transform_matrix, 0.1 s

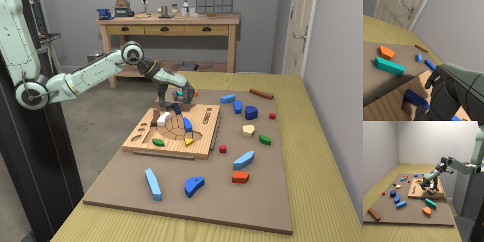R 301 437 56, 6 8 -99, 53 84 10, 29, tips 22 22 131, 22 89 131, 8 52 86, -13 48 76. Base. Camera 1062 -184 509, -68 57 -47, 66 75 -4
matrix: -0.849 0.526 0.059 0.301 0.529 0.845 0.083 0.437 -0.006 0.101 -0.995 0.056; gripper: 0.029; thumb: 0.022 0.022 0.131; index: 0.022 0.089 0.131; middle: 0.008 0.052 0.086; ring: -0.013 0.048 0.076
base: 0.000 0.000 0.000

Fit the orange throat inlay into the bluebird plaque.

matrix: -0.825 0.562 0.066 0.328 0.565 0.822 0.072 0.428 -0.014 0.097 -0.995 0.058; gripper: 0.030; thumb: 0.022 0.023 0.130; index: 0.022 0.091 0.131; middle: 0.008 0.053 0.089; ring: -0.013 0.048 0.079
